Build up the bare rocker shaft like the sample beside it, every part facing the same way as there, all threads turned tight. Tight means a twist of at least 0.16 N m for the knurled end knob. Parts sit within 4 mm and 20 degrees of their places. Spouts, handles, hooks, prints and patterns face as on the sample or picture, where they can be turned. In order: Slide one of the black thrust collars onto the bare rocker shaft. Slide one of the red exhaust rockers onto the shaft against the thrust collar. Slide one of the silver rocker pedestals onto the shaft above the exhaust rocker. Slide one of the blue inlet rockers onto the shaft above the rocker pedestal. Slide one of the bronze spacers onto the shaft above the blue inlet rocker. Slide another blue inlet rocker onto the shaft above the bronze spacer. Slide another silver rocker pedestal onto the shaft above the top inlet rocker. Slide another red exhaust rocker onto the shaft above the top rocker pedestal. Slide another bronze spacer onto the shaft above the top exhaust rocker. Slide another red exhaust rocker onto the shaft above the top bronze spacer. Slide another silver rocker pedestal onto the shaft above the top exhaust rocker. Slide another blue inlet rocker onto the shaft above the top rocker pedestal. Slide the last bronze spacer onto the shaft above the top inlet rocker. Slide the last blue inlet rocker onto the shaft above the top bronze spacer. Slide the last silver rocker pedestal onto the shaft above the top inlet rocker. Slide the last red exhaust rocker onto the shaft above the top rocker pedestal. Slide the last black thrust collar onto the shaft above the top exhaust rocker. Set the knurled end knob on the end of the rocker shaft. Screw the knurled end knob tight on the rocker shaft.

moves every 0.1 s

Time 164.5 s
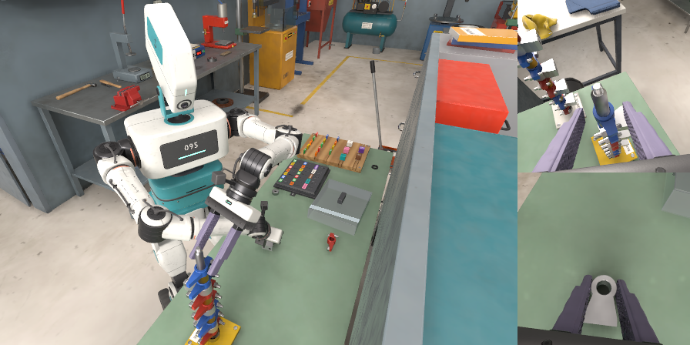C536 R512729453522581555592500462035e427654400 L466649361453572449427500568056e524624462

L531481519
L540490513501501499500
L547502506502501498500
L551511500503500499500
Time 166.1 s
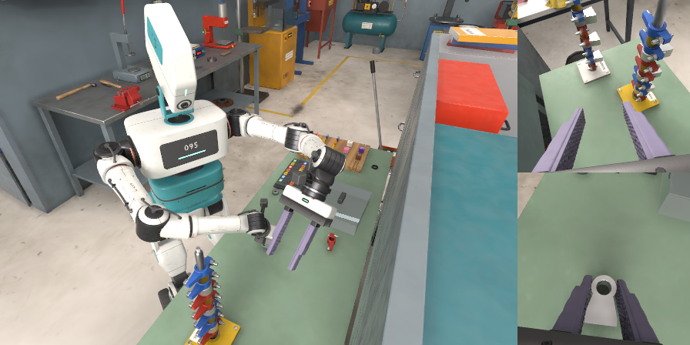C536 R512724453523581554592500460035e426651398 L512655367457577453426500568056e535627470

R494457486500508500500e484468483 L521522532501495500500
R490454477500513500500 L524525536501494500500
R487456470500517500500 L525527538501494499500
R486457467501519500500 L526527539501494499500e524514548
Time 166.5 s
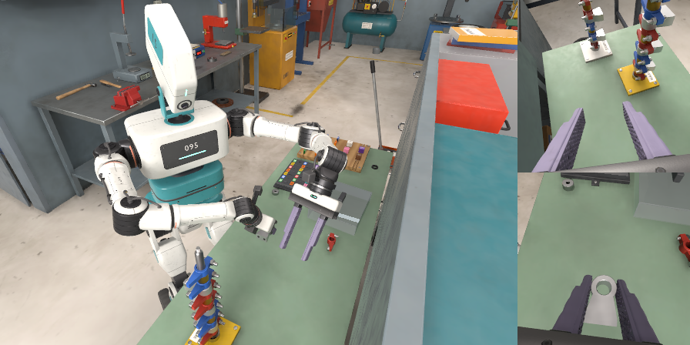C536 R508706443533581548583499444035e415636390 L523665382462577450420500561056e549635488

R486457466501519500500 L526527539501494500500e520511547
R485458466500519500500 L526528539501494500500
R485458466500520501500 L526528539502494500500
R485457465500520501500 L526526539501494500500
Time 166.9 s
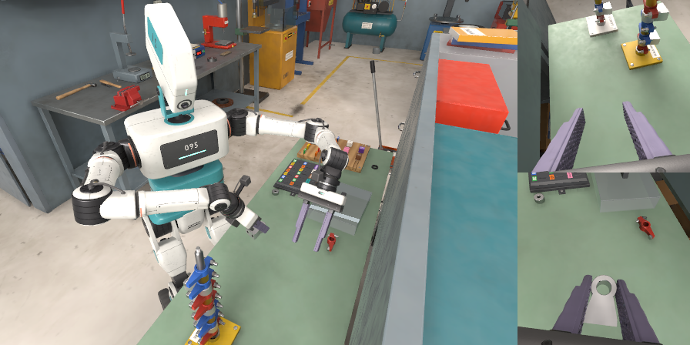C536 R501687429546581536562500422035e398621385 L535677399467578447415500552056e556640508

R485458465500519500500 L526527539501494500500
R485458465500519500500 L526528539501494500500
R484458465500520500500e469473506 L526527539501494499500
R484458465500520500500e471473509 L526527539502494499500
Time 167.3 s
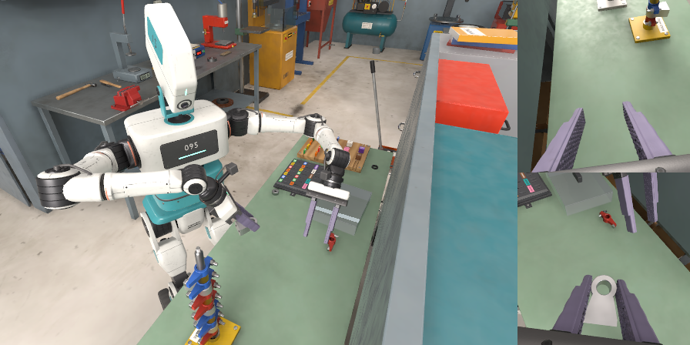C536 R494668413555581521536500407035e383609387 L546689416473579445410500544056e558644528

R484458465500519500500e474476510 L526527539502494500500
R484458464500519501500e477478511 L527528538501494500500
R484458464500520501500 L527528539501494500500
R483458465500520500500 L526528539501493500500
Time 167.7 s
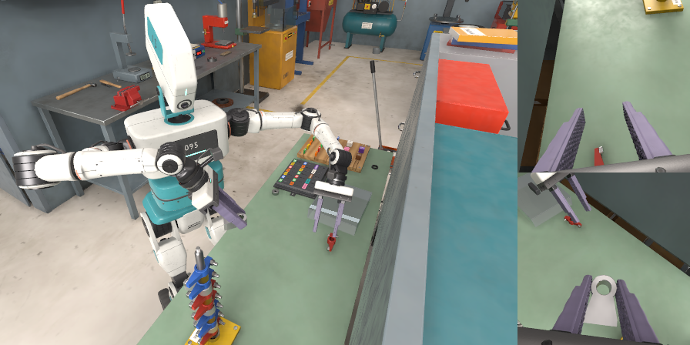C536 R487650398558581504507500400035e373600391 L558701433479580444407500536056e555644544

R483458465500520500500 L526527538501493500500
R482459463500520500500 L524525536501494499500
R481461462500519500500 L522521531501495499500
R479468458499519500500 L516516523501496500500
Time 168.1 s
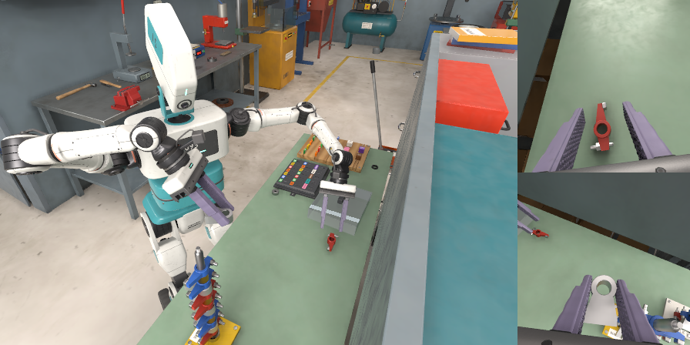C536 R479632382558581487478501403035e367593396 L569712448484580443404500527056e551642555

R477477454499518500500e492491508 L510511515
R477489454500514500500e491497504 L505505507501499500500
R478499459500511500500
R484507471499507501500 L500500500
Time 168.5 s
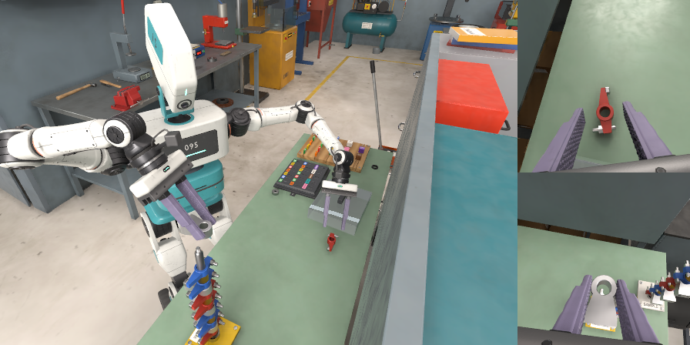C536 R469626363553581475457501410035e363592398 L572715452485581443403500524056e551642557

R492510484499504501500
R497506493
hold
hold
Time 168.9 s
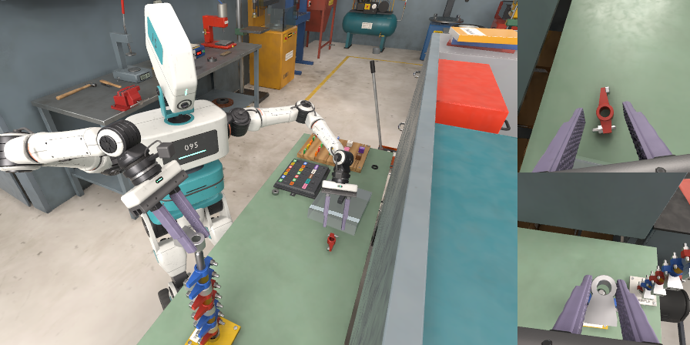C536 R466629358552581472454500411035e362594397 L572715452485581443403500525056e551642557

hold
R500507501 L499509495
R500515502 L498517490
R500520500 L497523489
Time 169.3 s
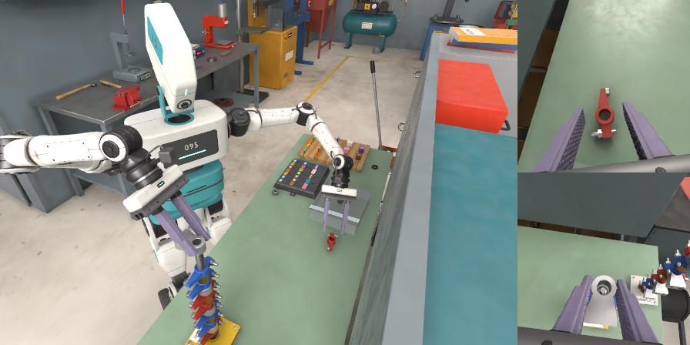C536 R467633359552581472454499411035e361595397 L571720450485581443403500525056e551643554

R500521500 L498524490
R500525500 L499523494
R500527500 L499518498500500500460
R500523500 L500510500500499500460
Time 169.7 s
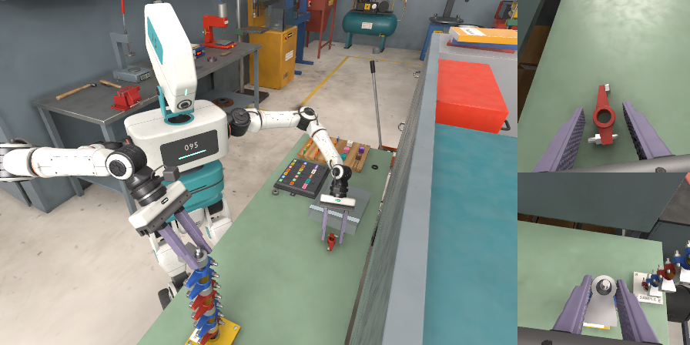C536 R466644359552581473454500411035e359598395 L570729448485581444403499525056e553647550

R500516501500500499525 L500503500499500500460
R500508501
hold
L500500500500500500462
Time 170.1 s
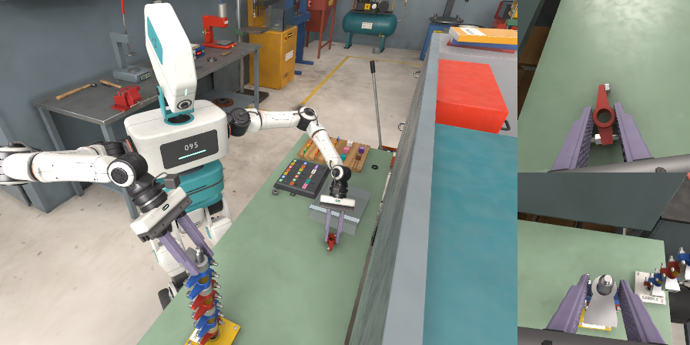C536 R467647359553581472454500411054e358600394 L570729448485581443403500525031e553647550

R500500500
hold
hold
hold
R494495503 L500490500
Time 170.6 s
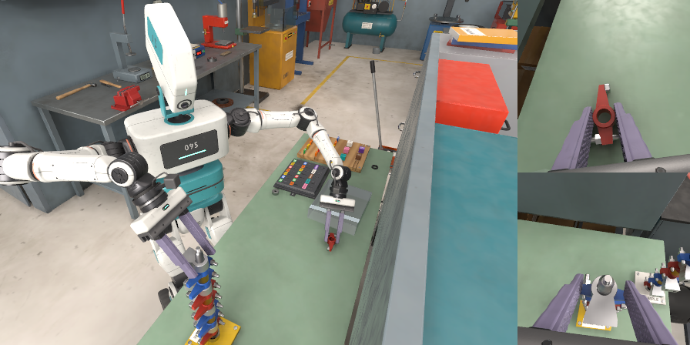C536 R466647359552581473454500411060e358600394 L570729448485581443403499525031e553647550

R488489506e490495506 L498479498
R480484510500501500500 L493466493
R474483513501502501500 L486460488
R467488515501505501500 L478460481500502500500
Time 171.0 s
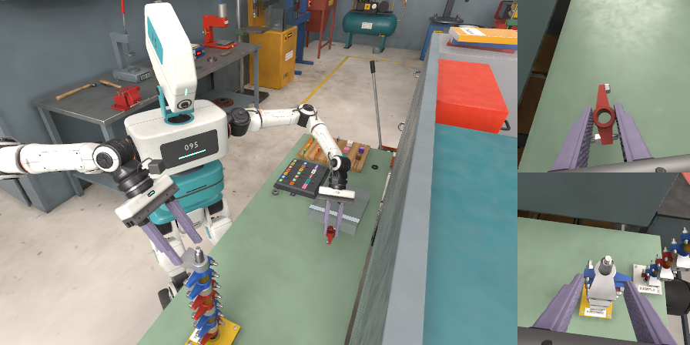C536 R457640364551581472452500413060e351599397 L566714444485581443403500525031e552644552

R463495515500509501500 L472464476
R465504513500512501500 L468466473500502500500e506496485
R471509511501512501500 L468466472500502500500
R479510508501509501500 L468466472500503500500
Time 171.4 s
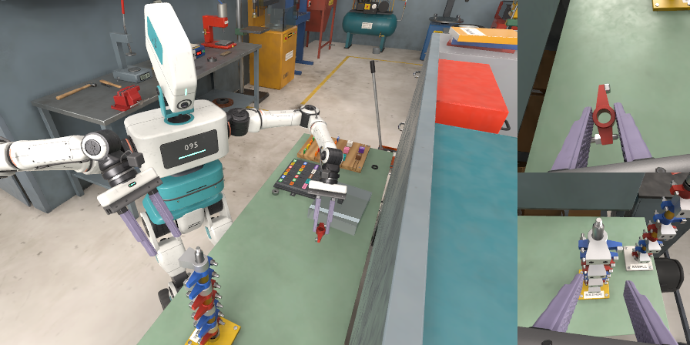C536 R443642369546581464438500422060e340602402 L552699432484581444404500528031e555643546

R487507505501506501500 L468467472500503500500
R494503503 L468467472
R498501501 L468466472499502501500
L467466472499503501500
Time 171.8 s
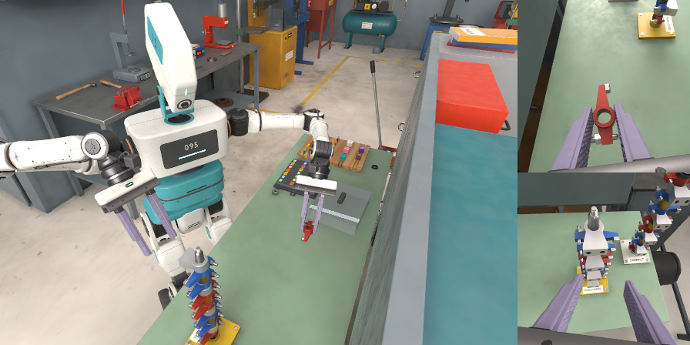C536 R441643370544582463435500424060e338603403 L538685420481581444405500531031e557642534

R500501500500500500500 L467466472500503500500
L468467473500502500500e502486462
R500500500 L468467473499502500500
L468466472499502500500
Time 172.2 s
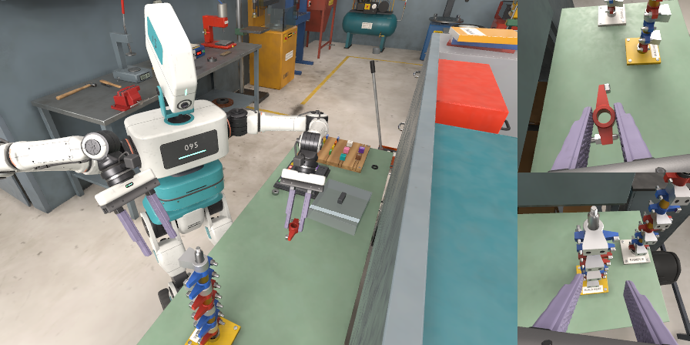C536 R441643370544582462435500424060e338603403 L524670408480581445406500535031e558637517

L468466472499502500500
L469467472499502500500
L468467473500503500500
L468466473
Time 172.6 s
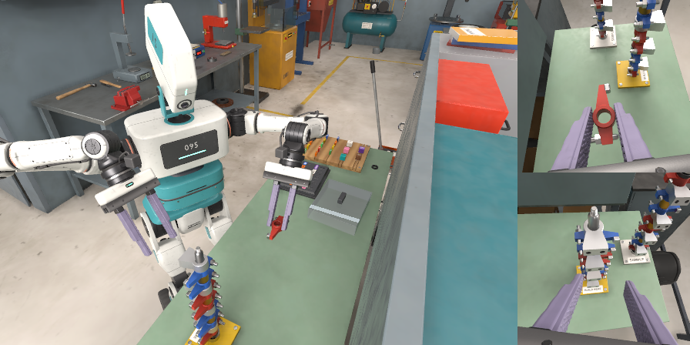C536 R441643370544582462435500424060e338603403 L510656396478581446408500538031e553629499

L468466472499502500500
L468466472499502500500
L468466473499502500500
L468466473499502500500
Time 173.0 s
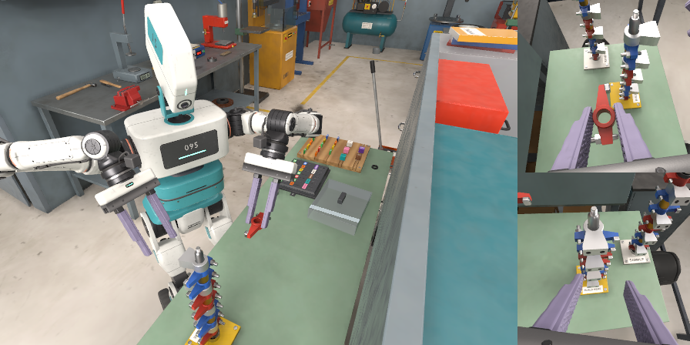C536 R441643370544582462435500424060e338603403 L496641385476581447409500541031e544620483

L468467472499502500500
L467468471499502500500
L466471471499502500500
L464478469499502500500
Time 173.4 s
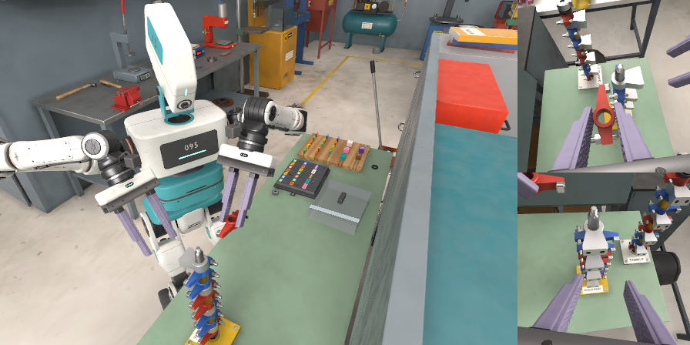C536 R441643370544582462435500424060e338603403 L481628372474581448410500544031e528610469

L463485467499502500500
L465494468
L469501472
L479507480499500500500
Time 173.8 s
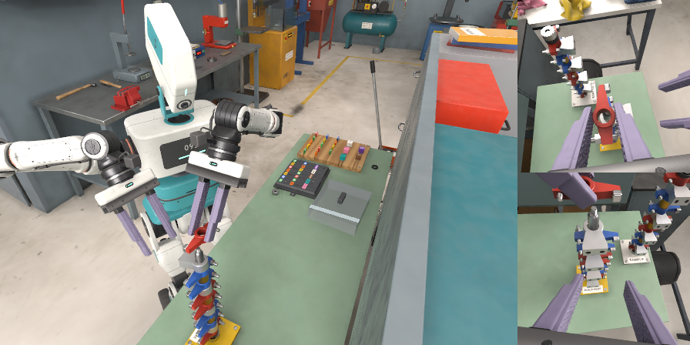C536 R440643370544582462435500424060e338603403 L466627360473581448411500546031e507606458

L489509489
L497506496
L500502499
L500500500
hold
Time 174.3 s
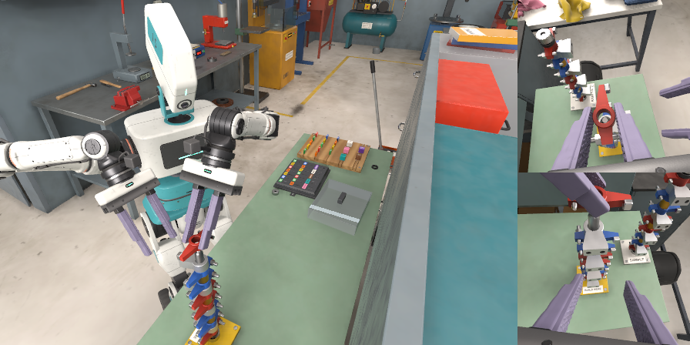C536 R441643370544582462435500424060e338603403 L464629358473581448411500546031e504607457

L500500500
L500505500
L501511501
L501514501
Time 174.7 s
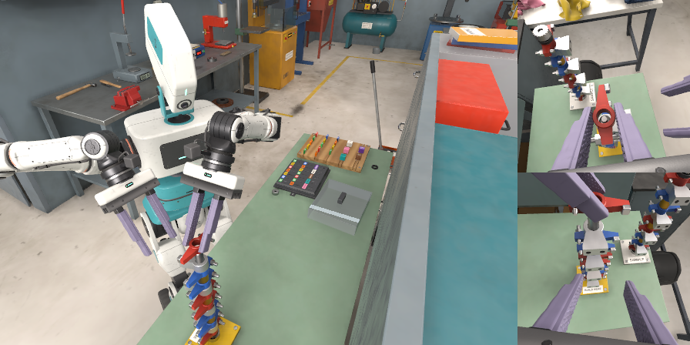C536 R440643370544582463435500424060e338603403 L464632358473581448411500546031e506609457

L501514501
L500515500
L500516500
L500514500
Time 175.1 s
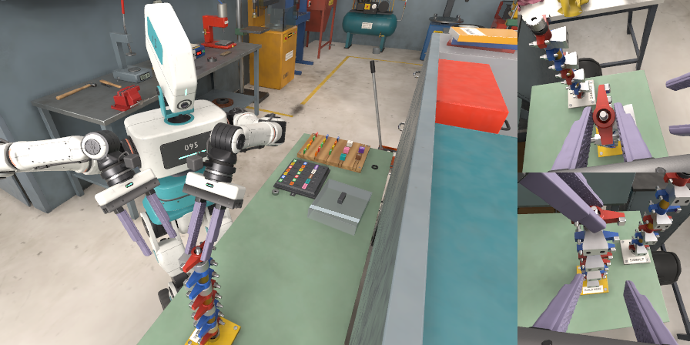C536 R441643370544582463435500424060e338603403 L464639358473581448411500546031e510612457

L500511500500500500525
L500505501
hold
L500500500
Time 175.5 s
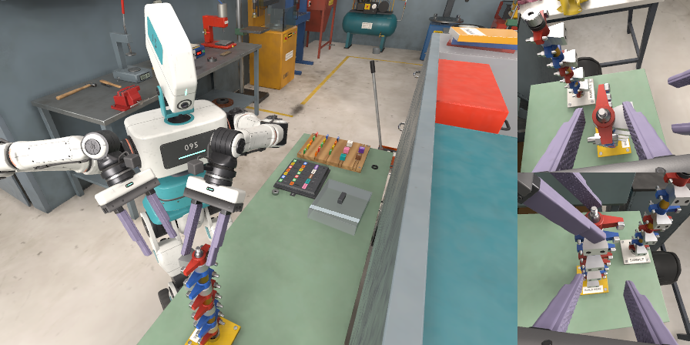C536 R441643370544582462435500424060e338603403 L464641358473581448411500546056e511614457

hold
hold
hold
L504493507
L508486516500500500504
